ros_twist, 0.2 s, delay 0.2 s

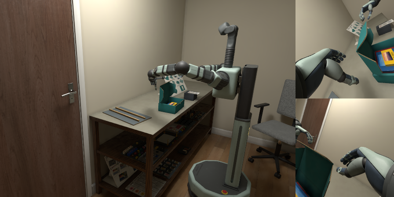R 527 -174 1051, 30 68 -67, 82 17 55, 18, tips 12 24 104, 17 54 105, 4 55 105, -11 56 102. L 586 171 1018, 0 -39 -92, -59 74 -31, 71, tips 13 3 105, 18 -81 105, 3 -81 105, -11 -81 102. Base. Camera -178 1650 1413, 47 -83 -29, -87 -50 2

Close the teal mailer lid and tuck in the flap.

right_twist: {linear: {x: 0.060, y: -0.015, z: -0.029}, angular: {x: -0.47, y: 0.01, z: 0.52}}
right_gripper: {position: 0.026}
right_thumb: {thumb_x: 0.000, thumb_y: -0.010, thumb_z: 0.000}
right_index: {index_x: 0.000, index_y: 0.015, index_z: 0.000}
right_middle: {middle_x: 0.000, middle_y: 0.016, middle_z: 0.000}
right_ring: {ring_x: 0.000, ring_y: 0.007, ring_z: 0.000}
left_twist: {linear: {x: 0.000, y: 0.000, z: 0.000}, angular: {x: 0.00, y: 0.00, z: 0.00}}
left_gripper: {position: 0.071}
left_thumb: {thumb_x: 0.000, thumb_y: 0.000, thumb_z: 0.000}
left_index: {index_x: 0.000, index_y: 0.000, index_z: 0.000}
left_middle: {middle_x: 0.000, middle_y: 0.000, middle_z: 0.000}
left_ring: {ring_x: 0.000, ring_y: 0.000, ring_z: 0.000}
cmd_vel: {linear: {x: 0.000, y: 0.000}, angular: {z: 0.00}}
